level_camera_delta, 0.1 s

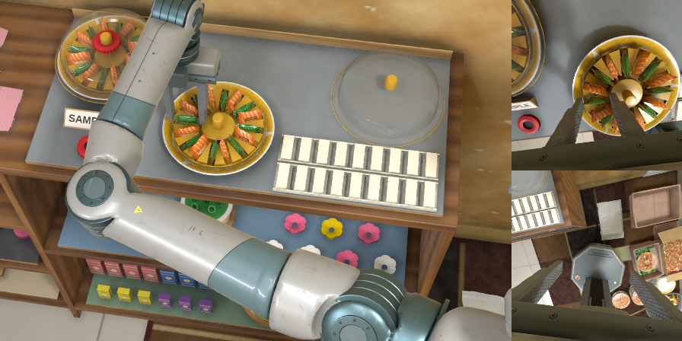R 427 1068 576, 0 100 0, 88 0 -47, 128. L -146 1318 908, -1 100 -9, 99 0 -15, 51. Base. Camera 2213, -1 86 51, 100 1 0

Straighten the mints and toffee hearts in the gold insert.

R500500500 L499506500500500500498 B500500500
